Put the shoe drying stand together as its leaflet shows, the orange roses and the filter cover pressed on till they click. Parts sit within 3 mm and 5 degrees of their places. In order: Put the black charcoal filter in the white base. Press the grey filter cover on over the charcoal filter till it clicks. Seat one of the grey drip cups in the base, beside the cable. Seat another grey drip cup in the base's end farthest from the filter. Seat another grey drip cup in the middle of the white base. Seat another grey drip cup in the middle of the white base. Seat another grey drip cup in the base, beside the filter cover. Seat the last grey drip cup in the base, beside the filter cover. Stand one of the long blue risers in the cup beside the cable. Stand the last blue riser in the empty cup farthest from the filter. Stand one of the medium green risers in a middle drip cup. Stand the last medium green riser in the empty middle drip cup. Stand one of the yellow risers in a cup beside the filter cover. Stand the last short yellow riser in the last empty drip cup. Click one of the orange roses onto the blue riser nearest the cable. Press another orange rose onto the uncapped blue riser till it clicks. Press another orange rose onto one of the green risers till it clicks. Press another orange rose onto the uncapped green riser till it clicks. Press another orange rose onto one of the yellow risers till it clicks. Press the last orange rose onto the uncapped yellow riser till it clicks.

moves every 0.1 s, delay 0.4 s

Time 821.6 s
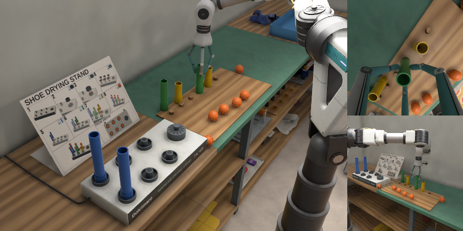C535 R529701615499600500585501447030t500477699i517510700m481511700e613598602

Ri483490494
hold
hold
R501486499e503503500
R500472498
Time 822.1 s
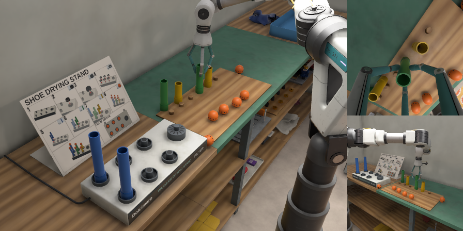C535 R529701615499600500585501447027t500479699i516509699m482510699e613598602

R498455491
R496448482
R491451465
R486458452
R483467441500499499500e483504502
R481471436e477506502
R481474434500499500500e473508502
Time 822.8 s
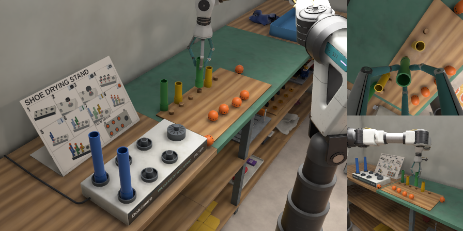C535 R528687612499600500585501447027t500479699i515509699m482510699e616597602

R481476434
R480478433
R480480433499499500500
R480482432
R480484432
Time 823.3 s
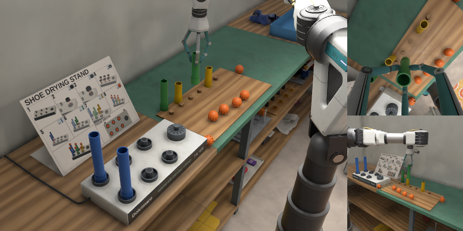C535 R520674588499600500585501448027t500479699i515509699m482510699e607599603

R480485431
R481487431
R481489430
R481491430499499501500
R480492430
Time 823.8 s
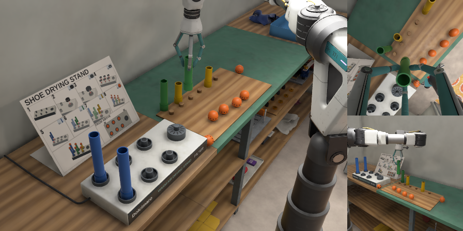C535 R511666561499600500586501449027t500479699i515509699m482510699e587601601

R480493431
R480495431e442502468
R480497430i484490494m518492493e443500464
R480499430500499501500
R480501430
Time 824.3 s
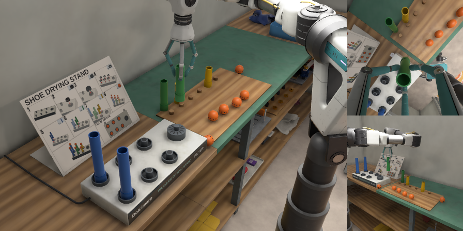C535 R501661533498600499586501450027t500479699i515509699m482510699e562604593

R480502430
R480504430m516491494
R481507430499500501500
R481510431
R481512431499499501500e465502447
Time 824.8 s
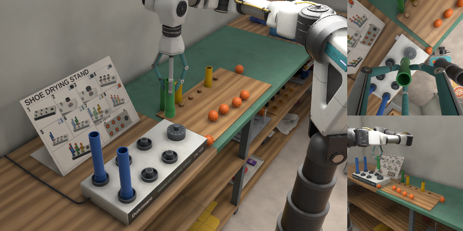C535 R492661505498600500587501450027t500479699i516509699m483510699e538605576

R481515433
R483523440
R487533450t500514496i480489493m519490494
R492538467t500516495i478488492m521488492
R496536482t500518494i476487490m523487491
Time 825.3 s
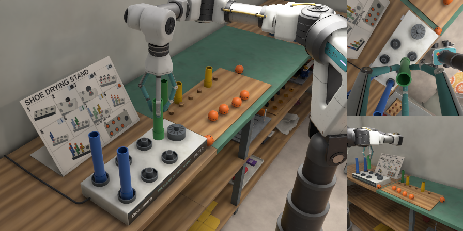C535 R482664477498600499587501451027t500479699i516509699m483510699e520606554

R499524493i476486490
Rt500511497i483490494m517491494
hold
R502501499500500501500
hold
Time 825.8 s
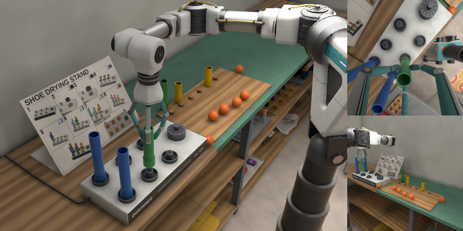C535 R477677461498600499587501451026t500479698i516509699m483510699e515612543

hold
hold
hold
hold
R502501500
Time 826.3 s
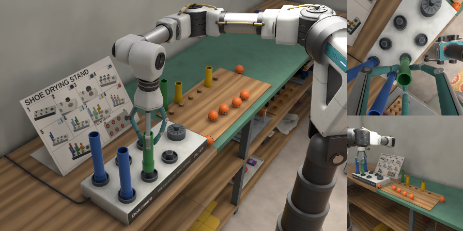C535 R477678461497600499587502451027t500479698i516509699m483510699e515612543

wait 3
R501500499
hold
hold
R501500499501500499500
R500502499501500498500
R500504498502500497500
R501506498
R501507498
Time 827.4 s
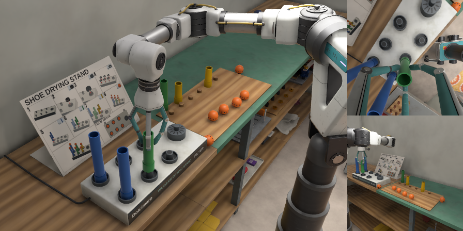C535 R477679461497600499587502451027t500479698i516509699m483510699e515612543

R501507499
R501507499
R501508499
R501508499
R502508499
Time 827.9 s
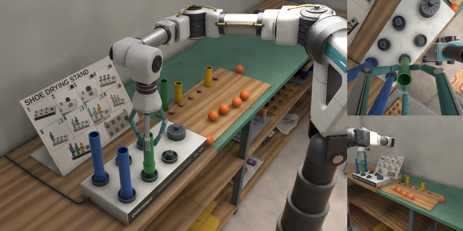C535 R477681461500600500587500451027t500479698i516509699m483510699e515613541

R502507499
R502507499
R501507499
R501508499
R501508499
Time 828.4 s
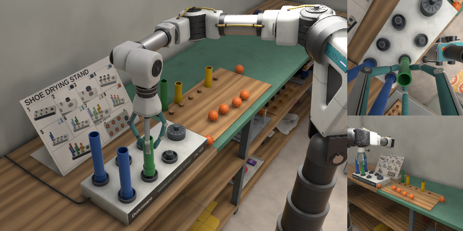C535 R477684461500600500587500451027t500479698i516509699m483510699e515614541

R501508499
R501508499
R501508499
hold
R501500499t500514496i479489492m519488493
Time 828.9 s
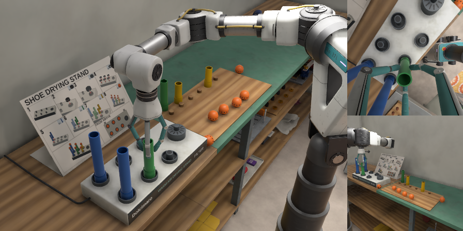C535 R477687461500600500587500451027t500479698i516509699m483510699e515616541

R501500499t500515496i477488491m521488492
hold
hold
hold
hold
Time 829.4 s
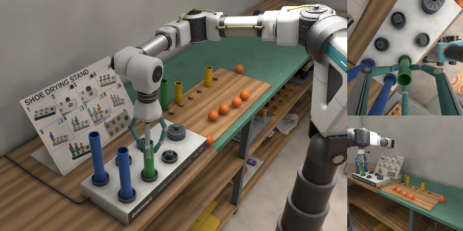C535 R477688461500600500587500451026t500479698i516509699m483510699e515616541

Rt500513496i480488492m519489493
Rt500506498i491495497m509495497
Rt500499500i500501500m500501500
Ri501501500m499501500
Rt500499500i501501500m499501500
Rt500498500i502501500m499501500
Rt500496500i503502500m497502500
Rt500493501i508504500m494503500
Rt500495501
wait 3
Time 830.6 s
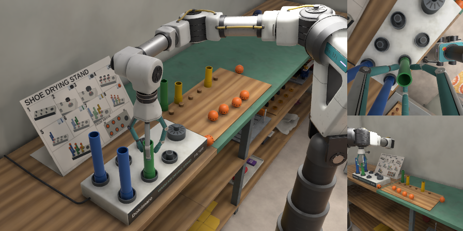C535 R477688461500600500587500451036t500474698i520512700m479513699e515616541

R501487500t500496500i503502500m496502500
R501473500t500492500i507504500m492504500
R501453500m493504500
R502444501
R503443511
R503452523500500500500
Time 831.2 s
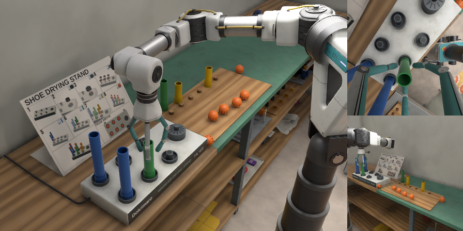C535 R477686461500600500587500451050t500468699i527516700m473516699e515615541

R504470542
R505486556
R506499566
R506504569500501500500
R506507570
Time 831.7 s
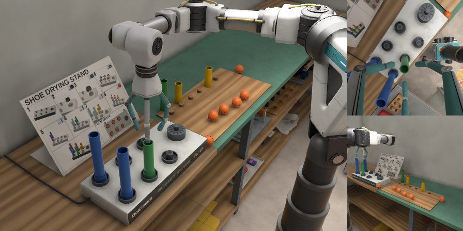C535 R477665466499600500587501451062t500463699i532519700m467519699e516606546

R506507570
R506507569
R506507569
R506507569501501499500
R506507570
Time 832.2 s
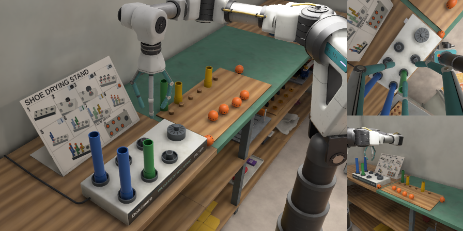C535 R480664493499600499587501450062t500463699i532519700m467519699e530606568

R505506570e543494535
R506507570500501500500
R506507570
R506506570
R506507570
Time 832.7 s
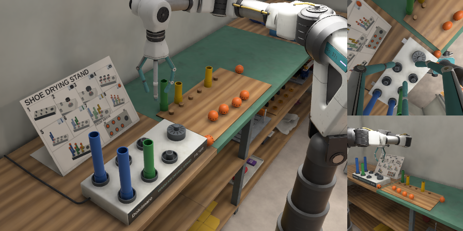C535 R482667522500600500586500450062t500463699i532519700m467519699e547607584

R505507569
R506507569501501500500
R506509568
R505518560
R504529549
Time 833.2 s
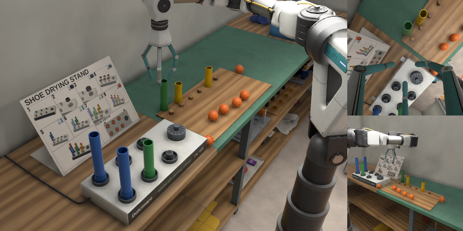C535 R484670551500600499586500449062t500463699i532519700m467519699e564605594

R504535532
R502533517
R502523506
hold
hold
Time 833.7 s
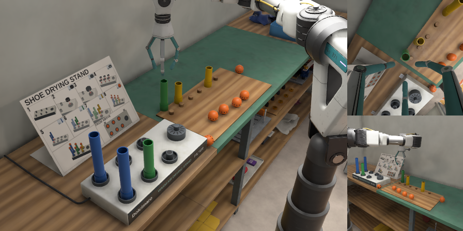C535 R487677576500600499586500448062t500463699i532519700m467519699e574605598

hold
hold
hold
hold
R501500498
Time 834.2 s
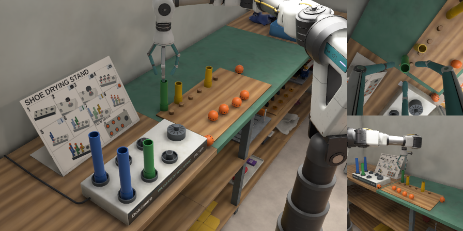C535 R487684579500600500586500448062t500463699i532519700m467519699e574606598

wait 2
R501511498500501500500t500505500i495497500m504498500
R501522497
R501534498t500505500m504498500
R501538498t500505500i495497500m504498500
R501536499t500505500i495497500m504498500
R502529499t500505500i495497500m504498500
R501518499t500505500i495497500m504498500
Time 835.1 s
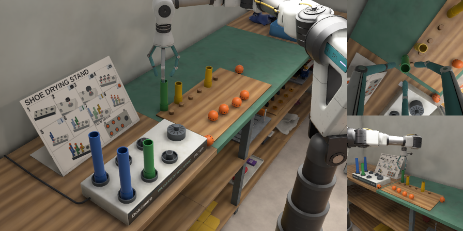C535 R487688578500600500585500448054t500467699i528516700m470517699e574607598

R501509499t500505500i495497500m504498500
Rt500505500i495497500m504498500
Rt500505500i495497500m504498500
Rt500505500i495497500m503498500
Rt500499500i500500499m503498500
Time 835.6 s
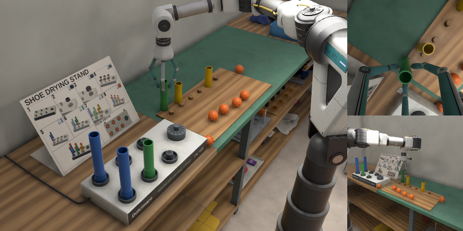C535 R487700578500600500585500448038t500475699i521512700m476514699e572610597

Rt500501500i498499499m500499500
Rt500508497i489493496m508495497
Rt500517495i481489493m516491494
Rt500515495m517491494
hold
Ri483488493
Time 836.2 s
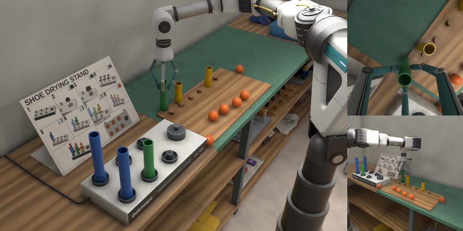C535 R487701578500600500585500448030t500479700i517510699m480511699e572610597

Rm516490494
hold
hold
R502486499
R501472498
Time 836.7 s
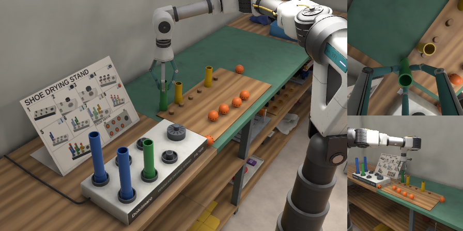C535 R487701578500600500585500448027t500481699i516510699m481512699e572610597

R497457492e498490500
R492452483
R482458468
R474469453
R469479442
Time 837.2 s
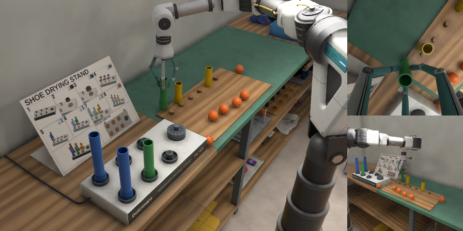C535 R487694578500600500585500448027t500481699i516510699m482512699e573608598

R467484437500500499500
R469487435
R471488434e454501470
R474488432499500500500
R476488432
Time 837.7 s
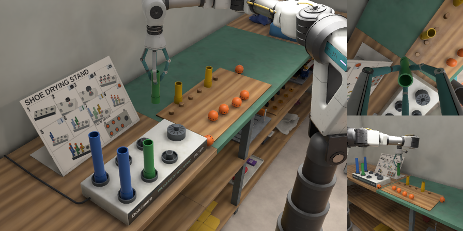C535 R476681561500600500585500448027t500481699i516510699m482512699e560608592

R478487430
R480487430
R482487429
R484488429
R487488429t500512496i482489493
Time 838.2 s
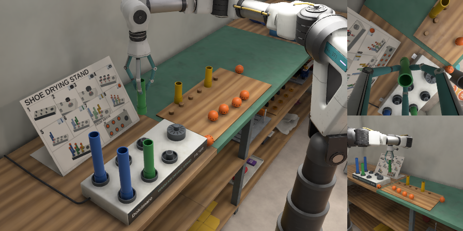C535 R464676534501600499585498448027t500481699i516510699m482512699e540608579

R489488428
R493488428499500500500
R495491429
R497502437
R498515447
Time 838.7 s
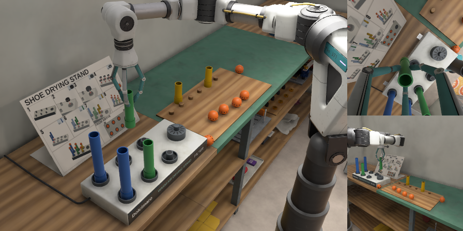C535 R456671505501600499585499448027t500481699i516510699m481511699e525608561

R499526465
R500529481
R501522493
hold
R502504499
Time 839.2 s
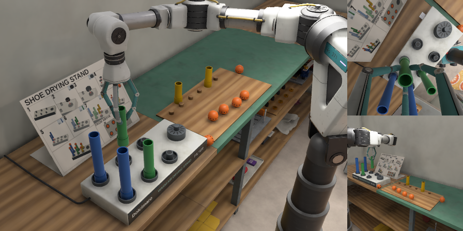C535 R454673481502600498585498448027t500481699i516510699m481511699e516609544

hold
hold
hold
hold
hold
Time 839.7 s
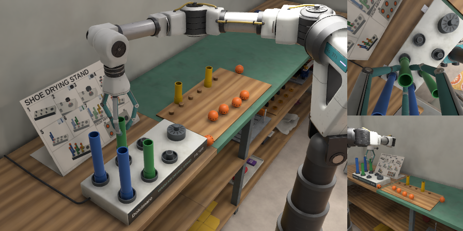C535 R453678479501600498585498448027t500481699i516510699m481511699e516611544

hold
R502500500
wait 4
R501501498500500499500
R501502498501500499500
R500504497501500498500
R501506498
R501507499
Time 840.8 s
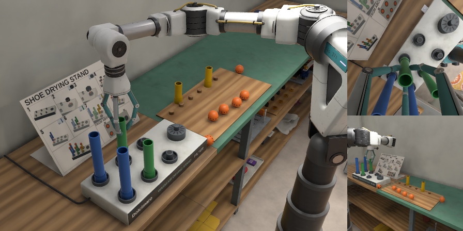C535 R454678479501600498585498448027t500481699i516510699m481511699e516612544

R502507499
R501507499
R501507499
R501508499
R501508499
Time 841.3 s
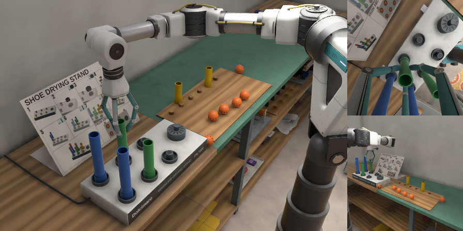C535 R454680479503600499585496448027t500481699i516510699m481511699e515612542

R502507499
R502507499
R502507499
R501508499
R501508499
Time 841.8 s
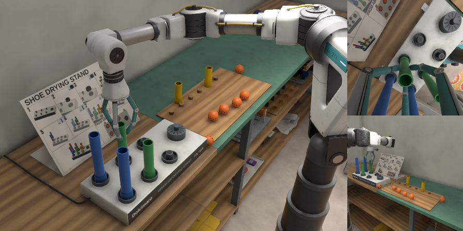C535 R453683479503600499585496447027t500481698i516510699m481511699e515614542

R501508499
R501508499
R501507499
R502506499
R501500499t500514496i480488492m519489493
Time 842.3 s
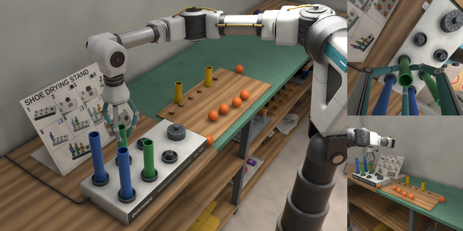C535 R454686479503600499585496448027t500481698i516510699m481511699e515615542

Rt500516496i477486491m521487492
hold
hold
hold
hold
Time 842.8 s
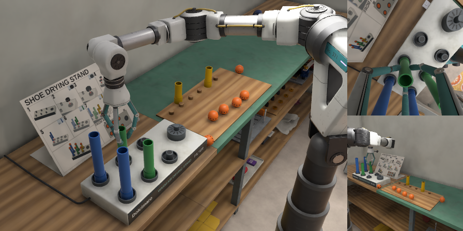C535 R454687479503600498585497447026t500481698i516509699m482511698e515615542

Ri479487492m520488493
R502501499t500507498i490494497m510494497
Rt500499500i500500501m500500501
Ri501500500m499500500
Rt500498500i501501500m499501500
Rt500498500i501501499m498501499
Rt500497500i502502500m497502500
Rt500493500i508504500m494503500
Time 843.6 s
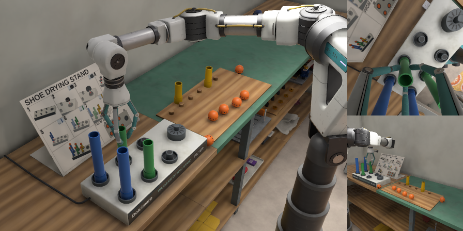C535 R454687479503600499585497448030t500479699i517510700m481512699e515615542

hold
Rm497501501
hold
Rt500499501
hold
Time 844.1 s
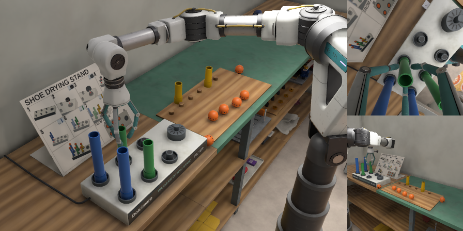C535 R454688479503600499585496448044t500472699i524514700m475515699e515616542

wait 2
R501487500t500497500i502502500m498501500
R501473500t500492500i507504500m493504500
R501454500
R503444501
R507443508
R513452519
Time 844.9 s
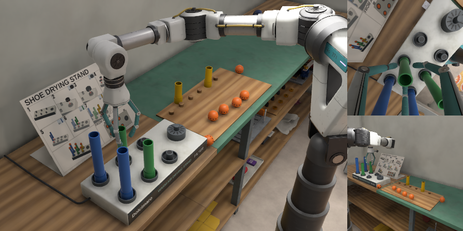C535 R453684479503600498585497447053t500467700i528516700m472516700e515614542

R521470535
R528487548
R532500557500500500500
R535507561
R536509561
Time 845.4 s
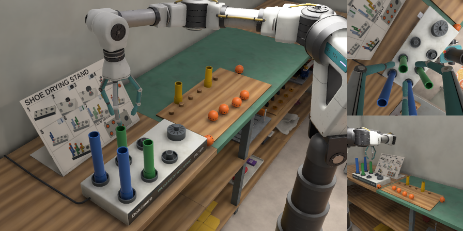C535 R457664484503600498585497447062t500462700i532518700m467519700e517605548

R536509560501500500500
R535509560
R535510560
R535509560
R535509560
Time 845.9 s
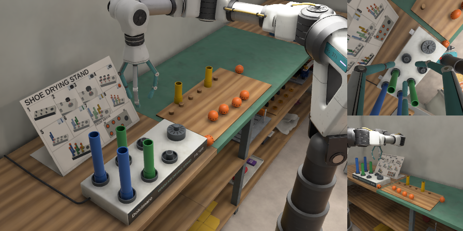C535 R470665508502600498585497448062t500462700i533518700m467519700e532607571

R535509560
R535509560500500500500
R535510561
R535509561
R535510561
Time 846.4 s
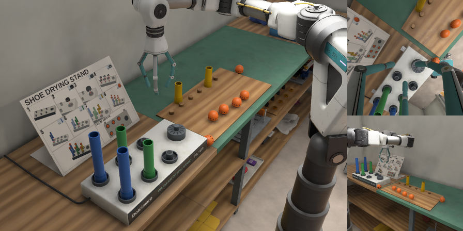C535 R485669533502600499585498447062t500462700i533518700m467519700e553607588

R535509560501500500500
R535509560
R535509560
R535509561
R535509561500500501500e555489508
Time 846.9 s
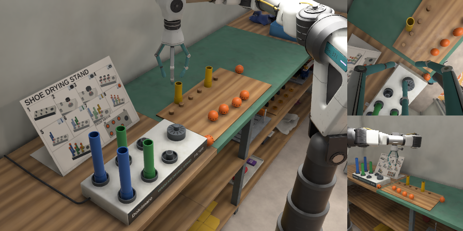C535 R499673558501600499585498447062t500462700i533518700m467519700e577604599

R535509561
R535509560
R535510560
R535510561501500500500
R535509561
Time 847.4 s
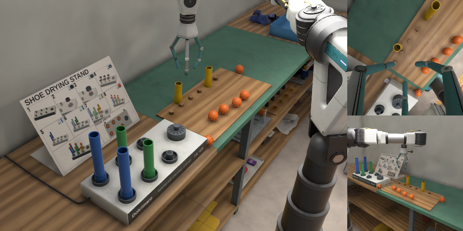C535 R513677583501600499585499448062t500462700i533518700m467519700e600599603

R535509560e531494497
R535509560e526497497
R534512559e522499497
R530521552e514501498
R525531543501500501500
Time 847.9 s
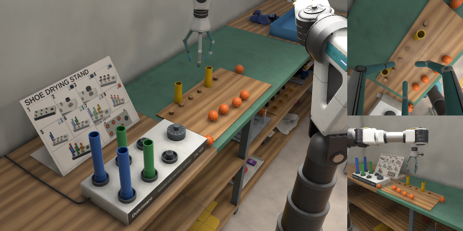C535 R528681608501600499585499448062t500462700i533518700m467519700e616595602

R517536528
R510534515
R504523505
hold
hold
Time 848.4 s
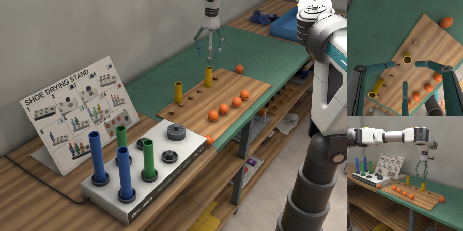C535 R540690629500600499585500448062t500462700i533518700m467519700e622595601

hold
hold
hold
R500500498
R499500498
hold
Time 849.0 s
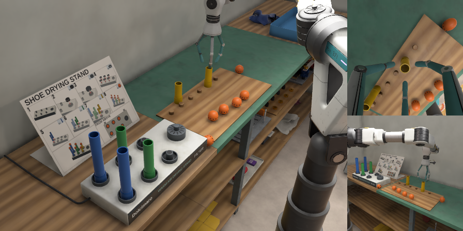C535 R540696630500600500585500448062t500462700i533518700m467519700e622595601

R499500498
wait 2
R501510497t500506500i495498500m505498500
R502520497500499499500
R502530497t500506500i495498500m504497500
R501533498t500506500i495497500m504497500
R501531499t500506500m504497500e488509502
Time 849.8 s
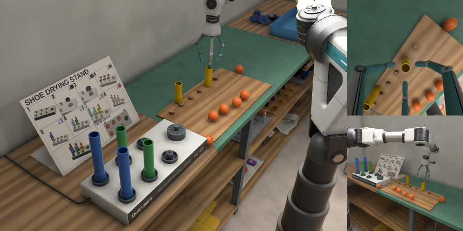C535 R540695630500600500585500448062t500462700i532518700m467519700e621595601

R501525499t500506500i496497500m505498500
R501516499t500506500i495497500m505498500
Rt500506500m505497500
Rt500506500i495497500m504497500
Rt500506500i495497500m504497500
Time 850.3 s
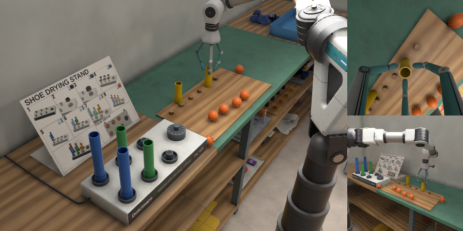C535 R540707630501600500586499448043t500473700i525514700m475514700e617598602

R500500498t500502500i495497500m505497500
Rt500505498i494497498m506497498
Rt500513495i485491494m515492494
Rt500520492i477487490m523487490
Rt500520493i476485490m525485490
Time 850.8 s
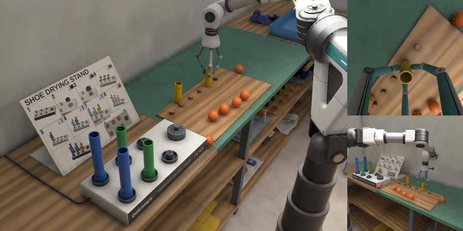C535 R540710630501600500586499448030t500481700i519511700m481511700e616598602

Ri476485490
Rt500518494
hold
hold
R501486499
